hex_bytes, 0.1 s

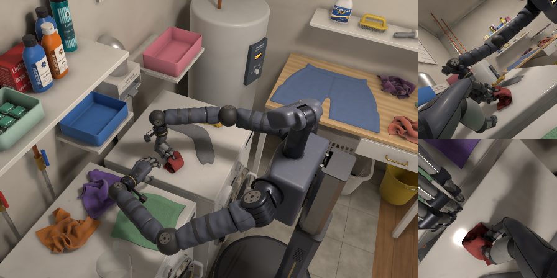R -96 1328 1181, 68 67 -30, -61 74 28, 5, tips 15 38 124, 21 58 125, 4 58 125, -12 53 122, -27 56 109. L -163 1301 1073, 36 75 56, -40 67 -63, 41, tips 15 -19 124, 21 -75 126, 4 -75 126, -13 -75 122, -28 -78 110. Base. Camera 2224, 4 71 70, 100 -6 0

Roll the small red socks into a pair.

8058177FD800800800FFF800800800800800800800800800800800800800800800800800800800800800918800800800800800800800800800800800800800800800800800800
